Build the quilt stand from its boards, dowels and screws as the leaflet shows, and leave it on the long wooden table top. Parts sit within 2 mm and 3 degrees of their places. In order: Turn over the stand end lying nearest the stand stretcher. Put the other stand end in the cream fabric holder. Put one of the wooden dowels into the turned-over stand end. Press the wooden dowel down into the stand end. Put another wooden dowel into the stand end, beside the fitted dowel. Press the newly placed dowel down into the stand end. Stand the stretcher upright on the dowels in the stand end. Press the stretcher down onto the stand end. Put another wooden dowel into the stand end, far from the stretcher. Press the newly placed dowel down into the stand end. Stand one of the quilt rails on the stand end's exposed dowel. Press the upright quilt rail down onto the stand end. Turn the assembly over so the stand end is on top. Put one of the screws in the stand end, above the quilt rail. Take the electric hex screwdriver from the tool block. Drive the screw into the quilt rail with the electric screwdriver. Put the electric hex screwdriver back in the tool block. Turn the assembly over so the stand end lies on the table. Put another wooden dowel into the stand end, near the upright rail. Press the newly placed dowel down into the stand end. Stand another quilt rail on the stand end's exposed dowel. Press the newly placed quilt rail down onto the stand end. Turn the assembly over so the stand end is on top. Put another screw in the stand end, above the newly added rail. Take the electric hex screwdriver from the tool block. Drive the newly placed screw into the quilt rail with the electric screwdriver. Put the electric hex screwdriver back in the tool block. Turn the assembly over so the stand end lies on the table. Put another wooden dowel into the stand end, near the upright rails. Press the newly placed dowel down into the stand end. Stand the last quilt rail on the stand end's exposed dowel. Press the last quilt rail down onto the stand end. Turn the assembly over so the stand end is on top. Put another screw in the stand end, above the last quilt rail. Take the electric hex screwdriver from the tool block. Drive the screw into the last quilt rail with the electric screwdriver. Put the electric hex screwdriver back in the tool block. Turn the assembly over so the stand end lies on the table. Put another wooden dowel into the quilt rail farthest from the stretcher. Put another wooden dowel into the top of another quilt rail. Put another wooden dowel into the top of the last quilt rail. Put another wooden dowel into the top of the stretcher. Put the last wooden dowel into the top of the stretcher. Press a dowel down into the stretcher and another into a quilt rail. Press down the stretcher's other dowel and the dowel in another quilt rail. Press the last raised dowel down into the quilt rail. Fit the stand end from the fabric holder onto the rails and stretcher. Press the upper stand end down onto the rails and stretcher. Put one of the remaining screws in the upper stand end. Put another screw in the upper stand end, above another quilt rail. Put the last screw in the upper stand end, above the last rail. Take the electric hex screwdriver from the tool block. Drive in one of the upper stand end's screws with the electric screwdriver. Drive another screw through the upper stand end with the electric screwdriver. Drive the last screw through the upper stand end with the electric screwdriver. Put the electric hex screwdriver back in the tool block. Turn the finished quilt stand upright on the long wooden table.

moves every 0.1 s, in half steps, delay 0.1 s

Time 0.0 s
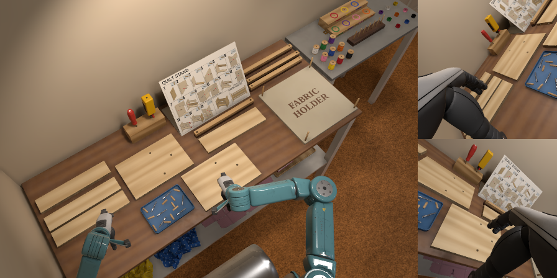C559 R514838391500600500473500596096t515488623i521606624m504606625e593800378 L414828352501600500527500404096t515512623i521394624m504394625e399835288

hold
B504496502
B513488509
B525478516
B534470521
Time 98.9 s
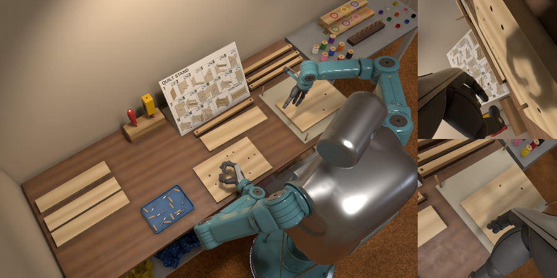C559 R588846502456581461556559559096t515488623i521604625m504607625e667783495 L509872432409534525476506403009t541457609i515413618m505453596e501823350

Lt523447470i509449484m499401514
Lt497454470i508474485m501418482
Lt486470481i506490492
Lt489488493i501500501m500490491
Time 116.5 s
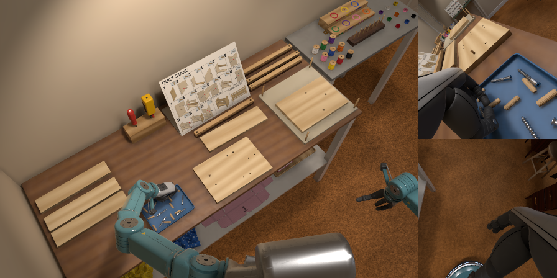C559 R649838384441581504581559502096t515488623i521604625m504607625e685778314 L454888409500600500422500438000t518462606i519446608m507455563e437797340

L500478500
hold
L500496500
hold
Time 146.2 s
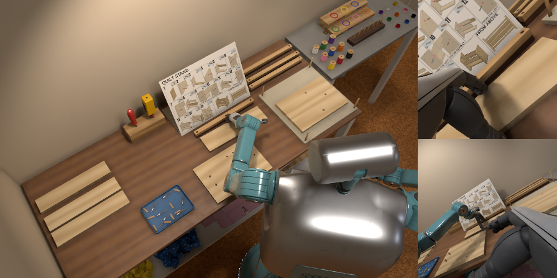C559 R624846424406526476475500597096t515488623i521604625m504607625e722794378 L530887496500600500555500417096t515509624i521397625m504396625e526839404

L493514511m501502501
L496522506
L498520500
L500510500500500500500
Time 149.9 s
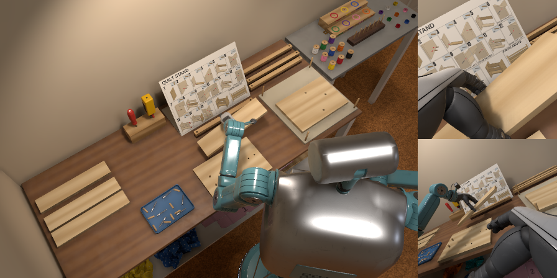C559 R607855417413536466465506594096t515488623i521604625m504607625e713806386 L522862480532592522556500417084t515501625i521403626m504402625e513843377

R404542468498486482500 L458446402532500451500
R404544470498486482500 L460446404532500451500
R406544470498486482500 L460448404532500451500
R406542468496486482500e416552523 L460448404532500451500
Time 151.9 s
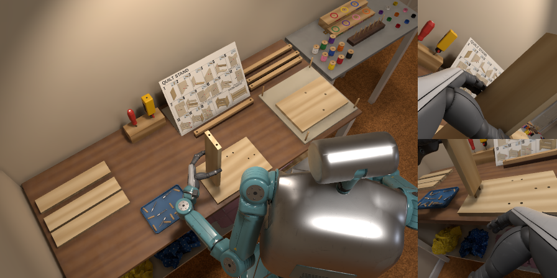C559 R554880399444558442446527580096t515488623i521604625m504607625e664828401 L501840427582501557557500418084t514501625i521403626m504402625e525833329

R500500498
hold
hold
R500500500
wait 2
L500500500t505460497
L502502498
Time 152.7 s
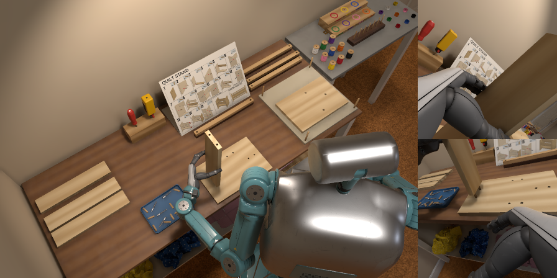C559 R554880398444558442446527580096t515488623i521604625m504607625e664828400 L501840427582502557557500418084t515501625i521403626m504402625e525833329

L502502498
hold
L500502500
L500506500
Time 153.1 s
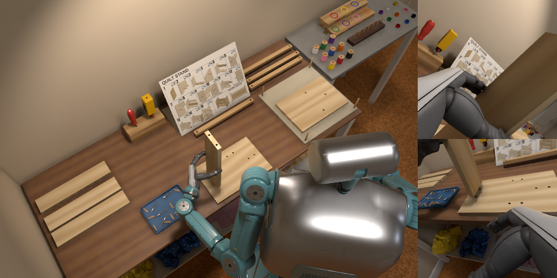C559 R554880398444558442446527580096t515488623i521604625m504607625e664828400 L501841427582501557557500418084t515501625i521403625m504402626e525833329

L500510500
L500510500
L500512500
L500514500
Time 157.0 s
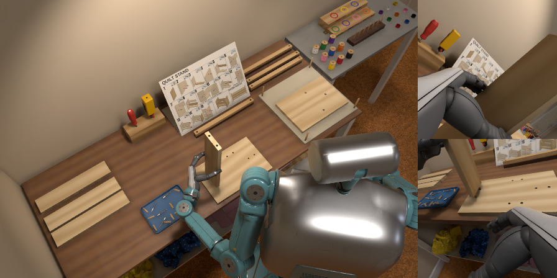C559 R554880398444558442446527580096t515488623i521604625m504607625e664828400 L501843427581499558558500419084t518501625i523403625m506402625e524832329

L500498498498500500500t498461497i496529501m498515500
hold
hold
hold
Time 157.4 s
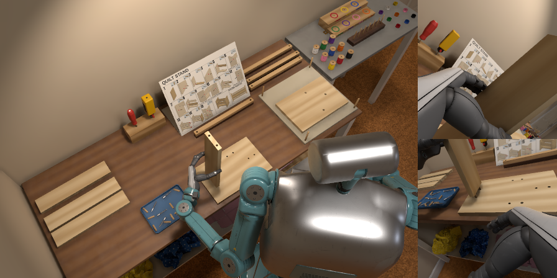C559 R554880398444558442446527580096t515488623i521604625m504607625e664828400 L501842427581499558558500419084t516501625i522402626m505402626e524832329

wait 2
L500502498496500498500
L500500500
L502498500
L504498500
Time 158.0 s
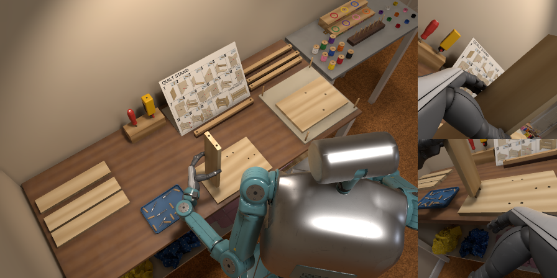C559 R554880398444558442446527580096t515488623i521604625m504607625e664828400 L501842427581499559559499419084t515501625i521403626m504402626e524832328

hold
L500498498
L496498496t504461497
L496500498
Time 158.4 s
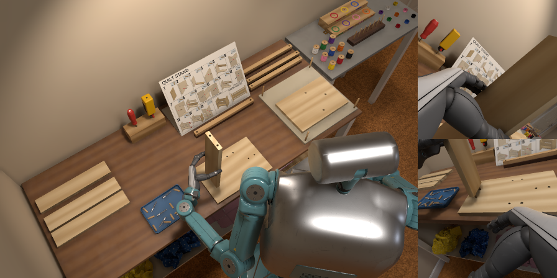C559 R554880398444558442446527580096t515488623i521604625m504607625e664828400 L501841426581499559558498419084t514501625i521403626m504402626e524832328

L498502502
hold
L502502500
L504502500
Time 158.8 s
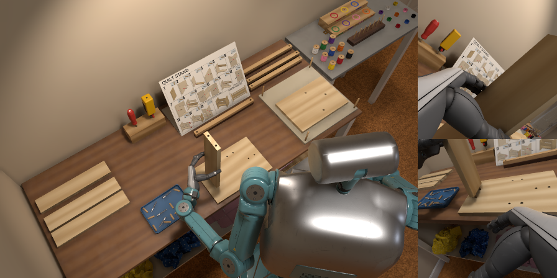C559 R554880398444558442446527580096t515488623i521604625m504607625e664828400 L500842427581499558558498419084t515501625i521403626m504402626e524832328

L502504500
L500504498
L498500498
L498498502
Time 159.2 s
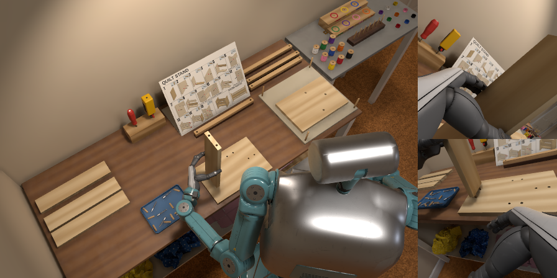C559 R554880398444558442446527580096t515488623i521604625m504607625e664828400 L500842426581499558558499419084t515501625i521403626m504402626e524832328

L500500502
L502498502
L504498502
hold
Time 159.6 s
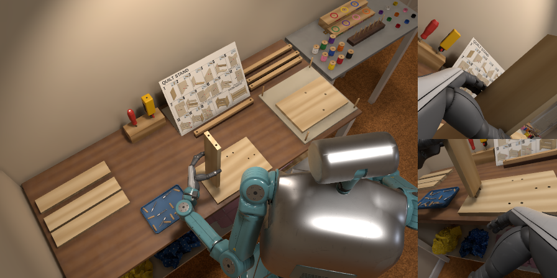C559 R554880398444558442446527580096t515488623i521604625m504607625e664828400 L501842427581499558558498419084t515501625i521403626m504402626e524832328

L500502500
hold
L500504500
L498504500
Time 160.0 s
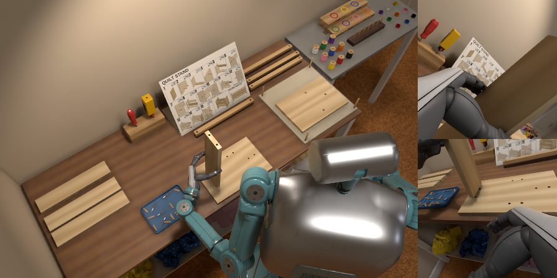C559 R554880398444558442446527580096t515488623i521604625m504607625e664828400 L501842427581499559558498419084t515501625i521403626m504402626e524832328

L500502500
L502498500
L504500498
L502498498
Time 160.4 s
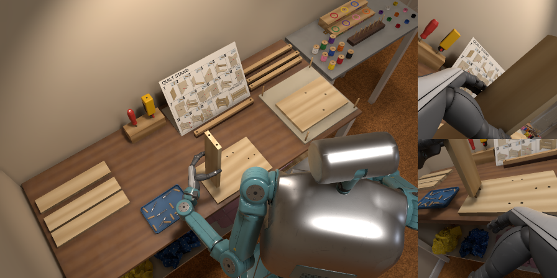C559 R554880398444558442446527580096t515488623i521604625m504607625e664828400 L501842427581499559559498419084t515501625i521403626m504402626e524832328

L500498496
hold
L500500498t505460498
L502502500
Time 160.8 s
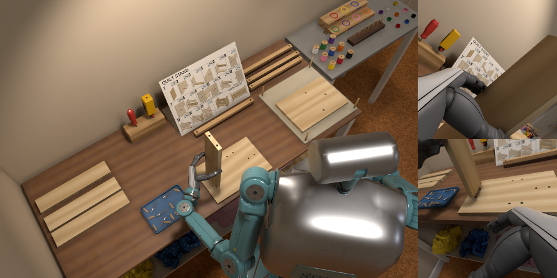C559 R554880398444558442446527580096t515488623i521604625m504607625e664828400 L501842426581499559559498419084t515501625i521403626m504402626e525832328

L502504500
hold
hold
L498502500
L498500498
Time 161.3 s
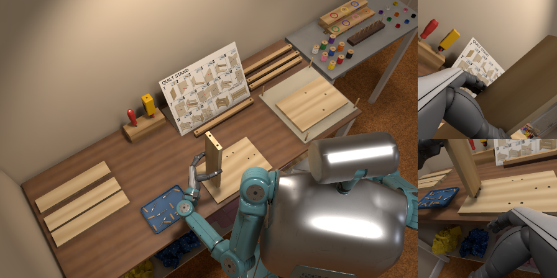C559 R554880398444558442446527580096t515488623i521604625m504607625e664828400 L501842426581499558558499419084t516501625i521403626m504402626e525832328

L498498496
L498498498
L498498500
L498498502
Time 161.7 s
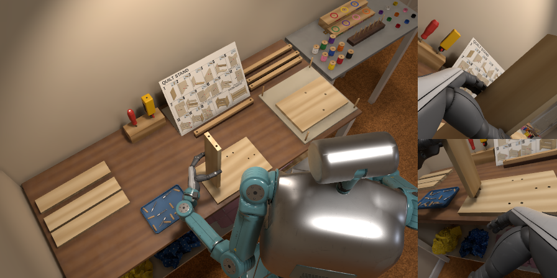C559 R554880398444558442446527580096t515488623i521604625m504607625e664828400 L501842426581499558558499419084t515501625i521403626m504402626e525832328

L498500502
L500502500
hold
L500504500
L500504500
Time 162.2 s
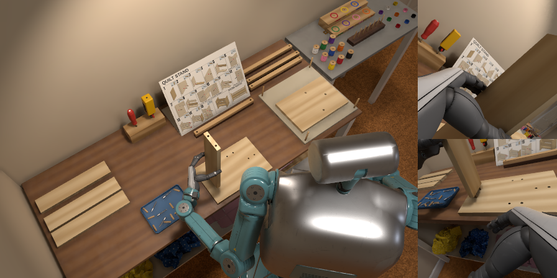C559 R554880398444558442446527580096t515488623i521604625m504607625e664828400 L500842426581499558558499419084t516502625i521403626m504402626e524832328

hold
L500502500
L498498502
L498500502t502460497
L498502500
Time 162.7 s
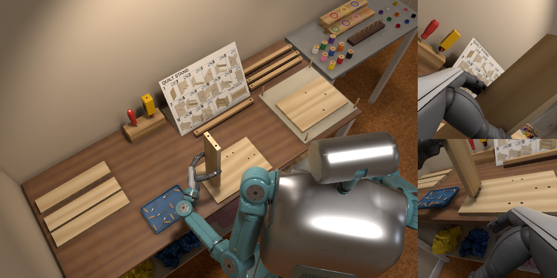C559 R554880398444558442446527580096t515488623i521604625m504607625e664828400 L500842426581499559558499419084t516502625i521403626m504402626e524832328

L500504498
hold
L500506500
L500504502
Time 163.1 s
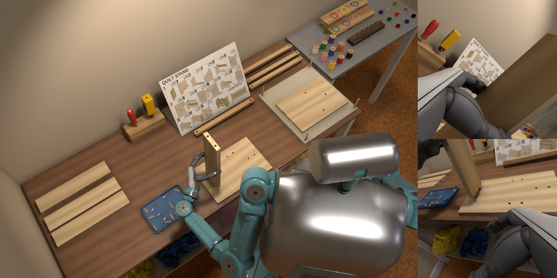C559 R554880398444558442446527580096t515488623i521604625m504607625e664828400 L500842426581499558558499419084t517501625i521403626m504402626e524832328

L498500504
L498502502
Lt500460497
hold
L500504500
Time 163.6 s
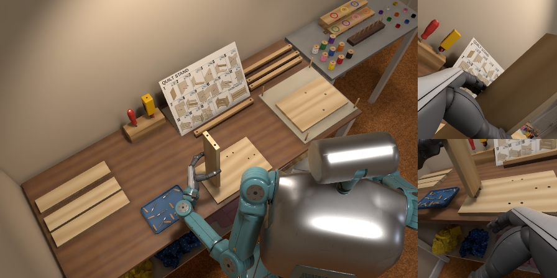C559 R554880398444558442446527580096t515488623i521604625m504607625e664828400 L500842426581499558558499419084t517502625i521403626m504402626e524832328

hold
L500502504
L499500506
hold
L502500502
L504498500
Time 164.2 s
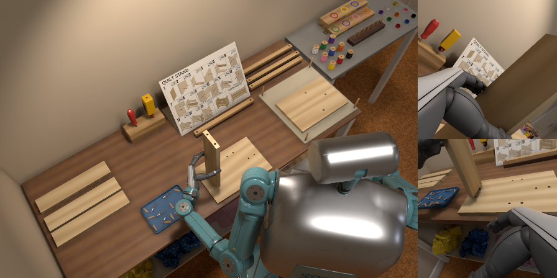C559 R554880398444558442446527580096t515488623i521604625m504607625e664828400 L500842427581499558558498419084t517502625i521403626m504403626e524832329

Lt499460497m501513499
L504496502
L502498502
L500502500
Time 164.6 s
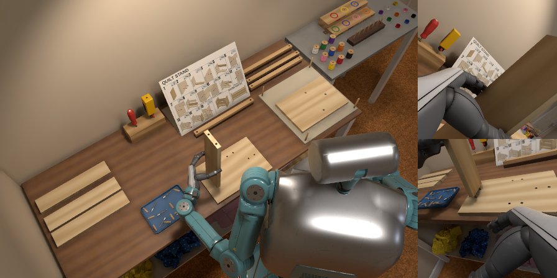C559 R554880398444558442446527580096t515488623i521604625m504607625e664828400 L501841427581499558558498419084t513501625i520403626m504402625e524832328

hold
L500502500
L500504500
L500506500
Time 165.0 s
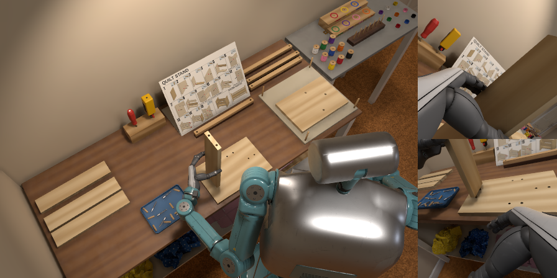C559 R554880398444558442446527580096t515488623i521604625m504607625e664828400 L501842427581499559558498419084t514501625i520403626m504402625e524832329

L500506500
L500506500
L500506500498500498500
L500506500496500498500
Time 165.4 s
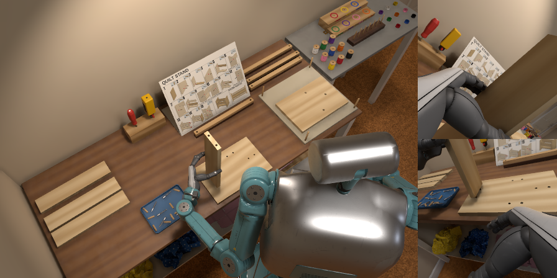C559 R554880398444558442446527580096t515488623i521604625m504607625e664828400 L501843427581499559559498419084t515502625i521403626m505402625e524832329

L500508500494500496500
hold
L502508500t503460497i498528500m500514500
L500510500
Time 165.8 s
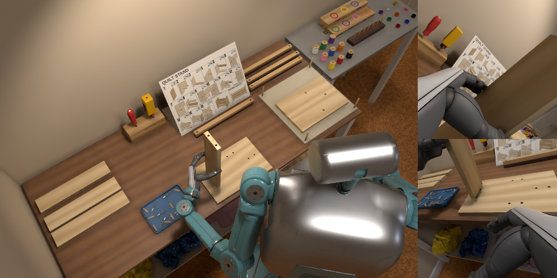C559 R554880398444558442446527580096t515488623i521604625m504607625e664828400 L501843427581498559559495419084t514501625i522403626m505402625e524832329

L500508500500500498500
L500506500502498500500
L500506500502498500500
L500508500502500500500
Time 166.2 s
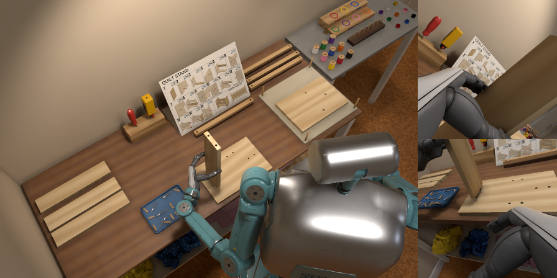C559 R554880398444558442446527580096t515488623i521604625m504607625e664828400 L501843427581497559559498419084t516502625i522403626m506402625e525833329

L500500500500500500500
hold
hold
hold
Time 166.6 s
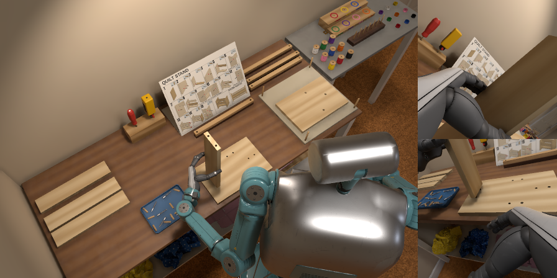C559 R554880398444558442446527580096t515488623i521604625m504607625e664828400 L500843427581497559559498419084t516502625i521403626m505402626e525833329

hold
L500500500500500500500
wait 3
Lt502464499i498524501m500512501
Lt501484501i499511501m500506500
Lt500501500i500499500m500499500
hold
Lt500501500i500499500m500498500
Lt500501500i500499500m500498500
Lt500503500i500497500m500496500
Lt500507499i500494499m500494500
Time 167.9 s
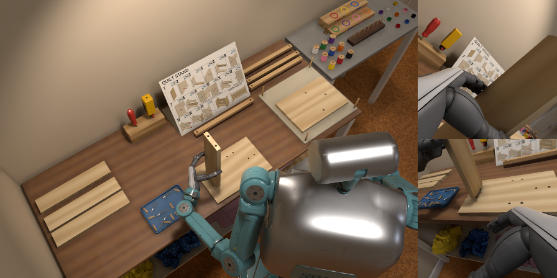C559 R554880398444558442446527580096t515488623i521604625m504607625e664828400 L500843427581497559559498419091t515505624i522400625m505400625e525833329

hold
hold
hold
hold
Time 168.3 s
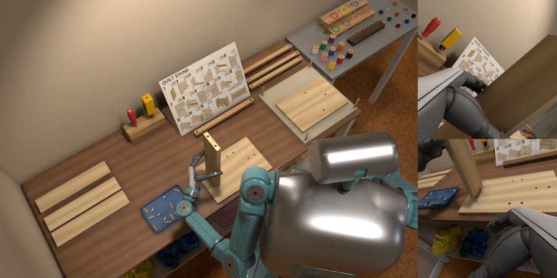C559 R554880398444558442446527580096t515488623i521604625m504607625e664828400 L500843427581497559559498419096t515512623i522394624m504394625e525833329

Lm499499500
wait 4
L498500500
L491502493
L479502486
L470502479
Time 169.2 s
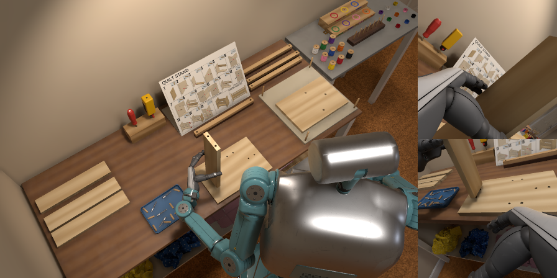C559 R554880398444558442446527580096t515488623i521604625m504607625e664828400 L498843426581497559559498419096t515512623i522394624m504393625e524833329

L466502475
L474502480498500500500
L481500486
L491500493
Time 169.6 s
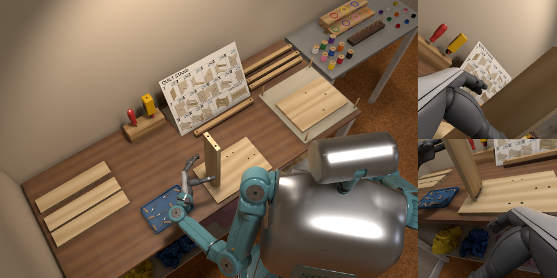C559 R554880398444558442446527580096t515488623i521604625m504607625e664828400 L493843422581497559559497419096t515512623i522394624m504393625e521831329

hold
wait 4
B498499501
B491497507
B479492516
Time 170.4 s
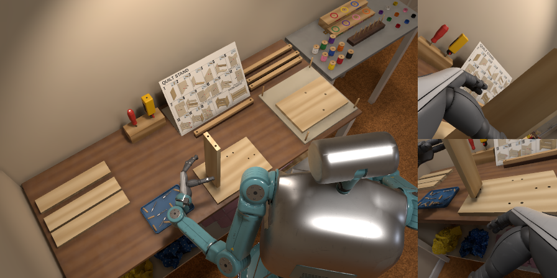C559 R554880398444558441446527579096t515488623i521604625m504607625e664828400 L492844421581497559559497419096t515512623i522394624m504393625e521831327

B466486525
B456481533
B449478539
B445477542
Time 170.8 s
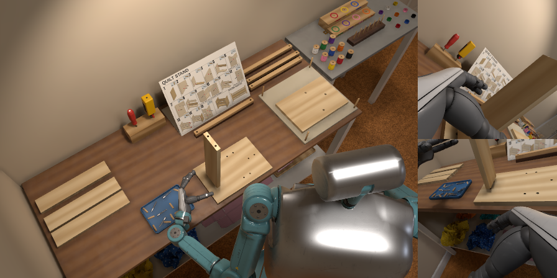C559 R554880374450558436438527574096t515488623i521604625m504607625e664828387 L491844390574497567567497426096t515512623i522394624m504393625e529831301

B444476543
B447477541
B453480536
B463485528
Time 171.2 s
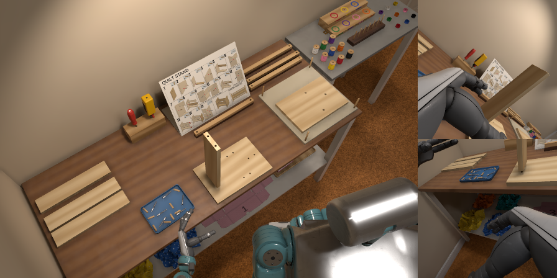C559 R558880347457559431430527566096t515488623i521604625m504607625e666828371 L493843356566497575575497434096t515512623i522394624m504393625e542831269

B474490520
B487495510
B500501506
B513509510
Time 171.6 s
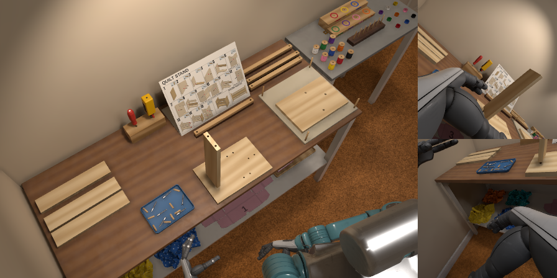C559 R560880334461559429427527563096t515488623i521604625m504607625e666828366 L495843340562497578578498438096t515512623i522394624m504393625e547831259

B523519520
B532528530
B539534538
B543538542
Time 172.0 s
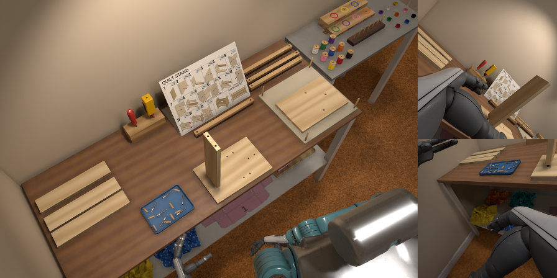C559 R548880341466558427423527558096t515488623i521604625m504607625e648828383 L482843343557497582582497443096t515512623i522394624m504393625e538831266

B544540544
B543539543
B539535539
B533529533
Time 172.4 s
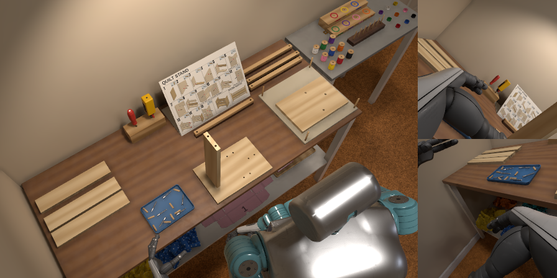C559 R520880350477558422415527546096t515488623i521604625m504607625e618828403 L455844342544497590590497456096t515512623i522394624m504393625e524831273

B525521524
B514512514
hold
hold
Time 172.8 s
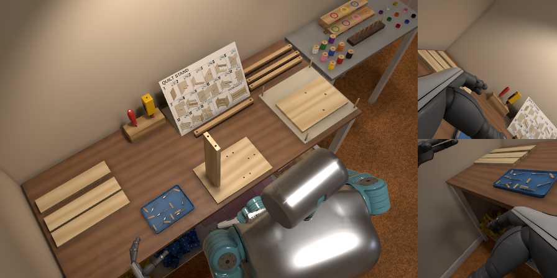C559 R511880353481558421413527541096t515488623i521604625m504607625e606828410 L446844342540497592592497460096t515512623i522394624m504393625e518831276

hold
hold
hold
hold
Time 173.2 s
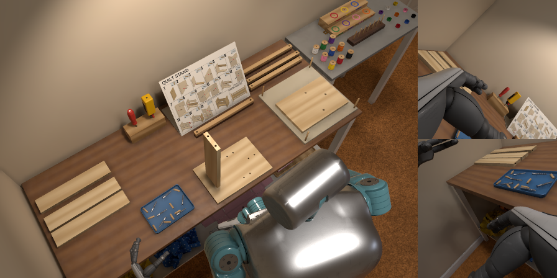C559 R512880352481558421413527541096t515488623i521604625m504607625e607828410 L447844341540497592592497460096t515512623i522394624m504393625e519831275

hold
hold
Lt507496501i500497499
Lt534476501i501486494m500491498
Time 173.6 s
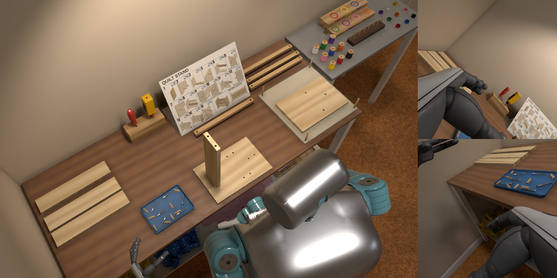C559 R512880352481558421413527541096t515488623i521604625m504607625e606828410 L447844341540497592592497460096t516512623i522394624m504393625e519831275

Lt556446488i503473484m500477494
Lt551420468i505466474m501463484
Lt514412453i504476480m501470484
Lt487434461m500482487
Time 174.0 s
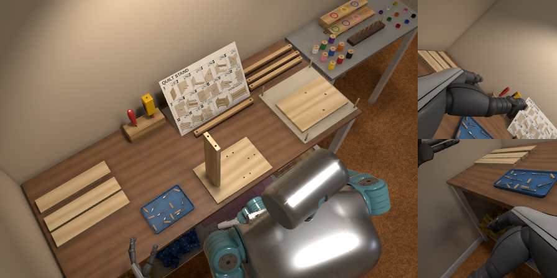C559 R512880352481558421413527541096t515488623i521604625m504607625e606828410 L447844341540497592592497460069t579448605i525364606m504363615e519831275

Lt479465479m500491492
Lt487489495i499500500m500495496
Lt494506507i493522518m499523515
Lt492521512i490557528m499572517
